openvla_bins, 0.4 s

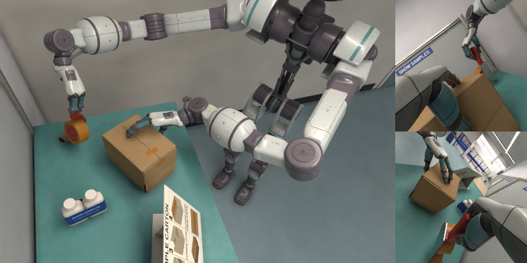R -496 -100 1140, -33 69 65, 56 69 -45, 10, tips 21 42 153, 29 77 155, 6 67 151. L -219 13 1193, -63 62 48, 70 17 70, 119, tips 22 12 152, 30 -130 153, 6 -132 154. Base. Camera 1137, 11 -60 -79

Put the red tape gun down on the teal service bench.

126 149 158 96 90 155 0 128 128 128 128 128 128 128 128 128 128 128 128 128 128 128 226 128 128 128 128 128 128 128 129 128 128 128 128
